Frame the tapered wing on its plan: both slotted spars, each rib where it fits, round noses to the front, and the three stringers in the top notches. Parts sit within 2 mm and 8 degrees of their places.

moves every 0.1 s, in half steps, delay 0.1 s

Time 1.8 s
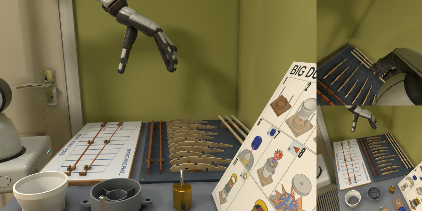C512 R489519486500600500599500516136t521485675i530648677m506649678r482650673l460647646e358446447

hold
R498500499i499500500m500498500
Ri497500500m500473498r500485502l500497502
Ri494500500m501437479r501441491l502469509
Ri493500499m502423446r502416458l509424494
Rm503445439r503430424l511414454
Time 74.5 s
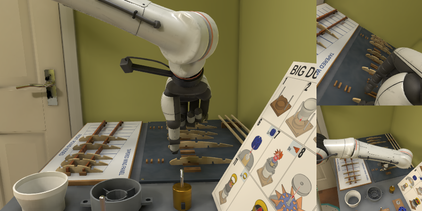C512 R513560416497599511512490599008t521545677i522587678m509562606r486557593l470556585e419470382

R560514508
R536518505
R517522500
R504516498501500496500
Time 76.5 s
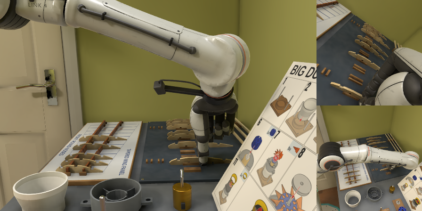C512 R525569418500599511512489599000t522552677i524572678m509561601r486557590l470556581e427479382

R488458509m500500495r500500496
R472450527i500497498r500501496l501501497
R454458551m500500496r500501496l500501497
R438480568m500500496r500501496l500501497
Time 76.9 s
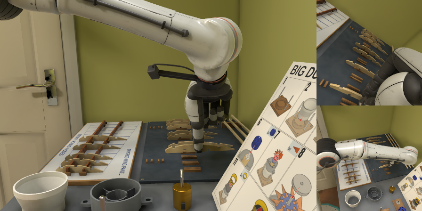C512 R520560424500599511512489599000t521552677i524572678m509561596r486558585l470557577e421472385

R431494578
R427496580i500498499m500501496r499501497l500501497
R429496577500500500500
R429498577
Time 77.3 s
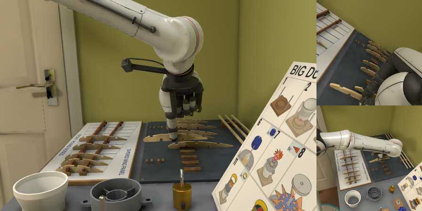C512 R504560441501599510512490599000t521552677i524572678m509562591r486558581l469559574e409462391

R429498577m500502498r500502498l500501498
R429498577
R429498577
R428498578
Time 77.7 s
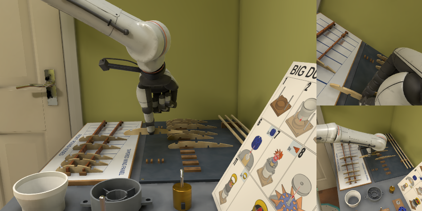C512 R489560459500599510512490599000t521552677i524572678m509564589r486560579l469560572e399456396

R428496578
R429496577
R429498577
R428498576
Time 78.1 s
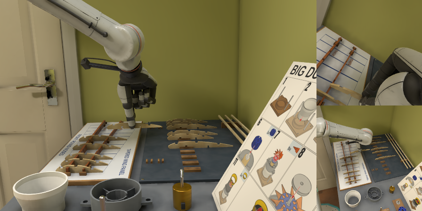C512 R473560476500600510512490599000t521552677i524572678m509564589r486560579l469560572e390452400

R428496576t502511497r499501500
R428498578
R437500570
R448506556
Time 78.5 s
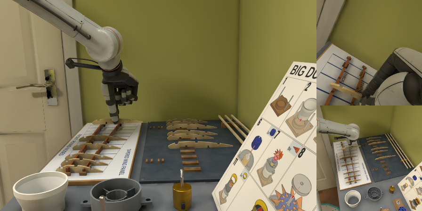C512 R458560493500600510512490599000t522552677i524572678m509564589r485561579l469560572e383450404

R466510535
R482516517
R495514504
R498506499
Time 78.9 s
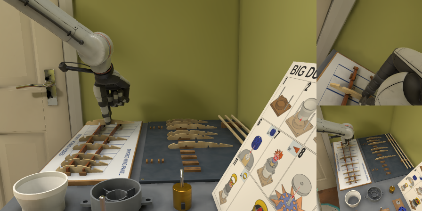C512 R453564499500599510512490599000t522552677i524572678m509564589r485561579l469560572e383451405

hold
hold
hold
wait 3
R498498499497500500500
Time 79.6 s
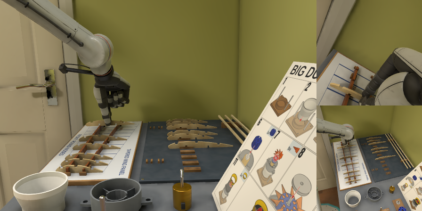C512 R453564499500599511512489599000t522552677i524572678m509564589r485561579l469560572e383451405

R499498504489500502500
R501500508483500502500
R501506506487500500500
R498508499
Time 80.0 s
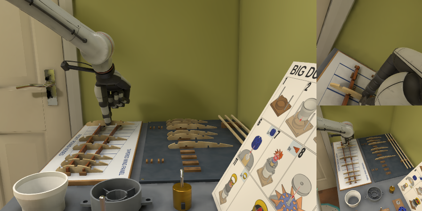C512 R453564500499600502512498599000t522552677i524572678m509564589r485561579l469560572e384452408

R498506496
R498508499
R498510499
R498510499
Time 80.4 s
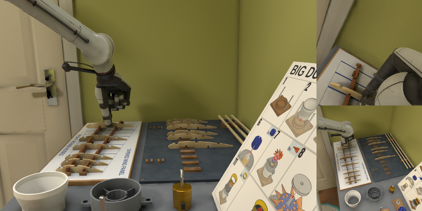C512 R453567500499600501512499599000t522552677i524572678m509564589r485561579l469560572e385452409

R500508497
R500506497
R498502499
hold
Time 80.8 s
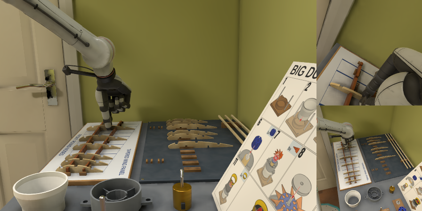C512 R453569500499600501512499599000t522552677i524572678m509564589r485561579l469560572e386452409

hold
Ri500501500
Rt501505499i500499500
Rt500499500i500501500
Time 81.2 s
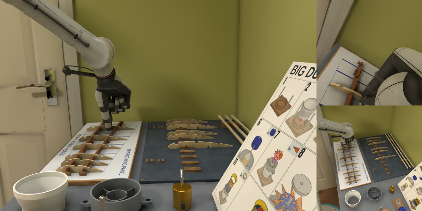C512 R453569500499600501512499599000t522552677i524573678m509564589r485561579l469560572e386452409

hold
Rt500498500i500501500
Rt500499499i499504501
Rt500498500i499506502
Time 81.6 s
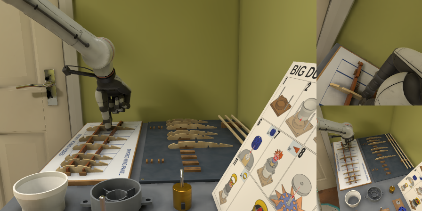C512 R453569500499600501512499599000t521548678i524571678m509564589r485561579l469560572e386452409

Rt500493499i497518501m500498507r500497504l500499502
Rt500491499i498515499m500499508r500497509l501497508
Rt500495499i499512499m500501508r500498506l501498505
Rt500501500i500504500m500501506r500499504l501498508
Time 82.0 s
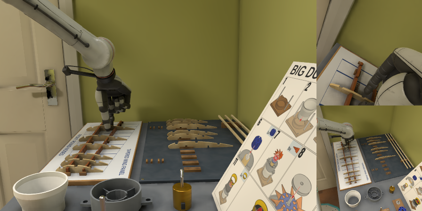C512 R453569500499600501512499599013t521541676i522586678m509563597r486558587l469557578e386452409

Rt500505500r500500503l501499506
Rm500500503
R500488497m500500503r500500503
R500472497r500500503l501500501
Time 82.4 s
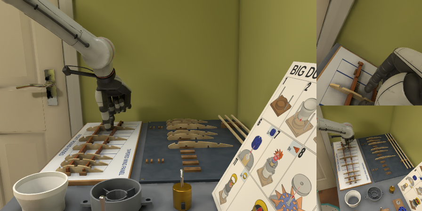C512 R453568500499600501512499599009t521545676i522588678m509564601r486557590l470556584e385452409

R517460500m500500502r500500503
R545456504m500499502r500500503
R572468504502500501500
R588484506504500501500
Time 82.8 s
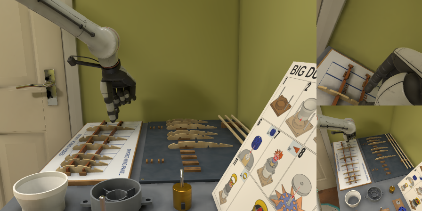C512 R462560501499600502512498599008t521545676i522588678m509563604r486557594l470556584e389454410

R597496508506500499500m500499501
R597498508506500499500
R597498508506500499500
R597498508507502498500
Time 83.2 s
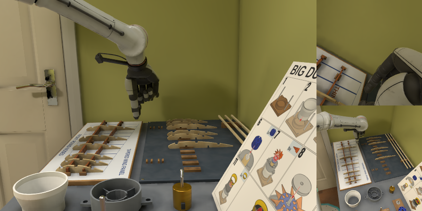C512 R484560503498600505511495599008t521545676i522588678m509562605r486557594l470556584e403463415

R597498508
R594498508505500496500
R596498510507500498500
R590500508507500498500
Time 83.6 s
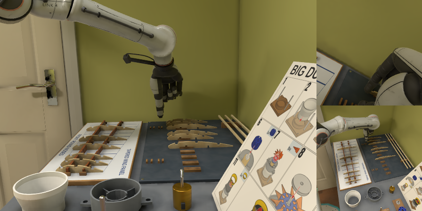C512 R505560506499600508511492599008t521546676i522588678m509562605r486557594l470556584e418478419

R577502508
R564508506
R546516505502502497500
R523522503
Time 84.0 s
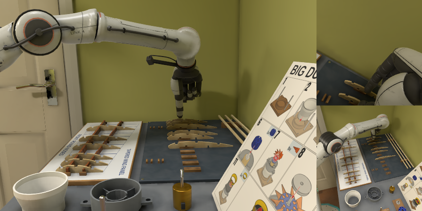C512 R520562508499600510511491599008t521546676i522588678m509562605r486557594l470556584e429496422

R507518500
hold
hold
hold
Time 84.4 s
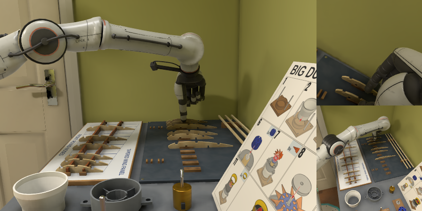C512 R521565508500599510512490599008t521546676i522588678m509562605r486557594l470556584e430497422

R498498499
R498502499t500504500i500495500
R498514499i500494500
R497522498t500504500i500494500
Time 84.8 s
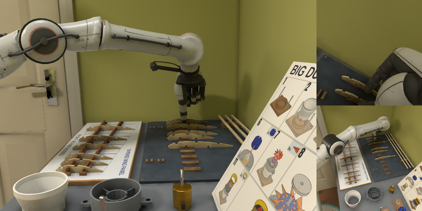C512 R521566508500599510512490599003t521548676i522584679m509562605r486557594l470556584e430498422

R497522498t500504500i501494500
R498512499t500504500i501494500
Rt500504500i501493500
Rt500504500
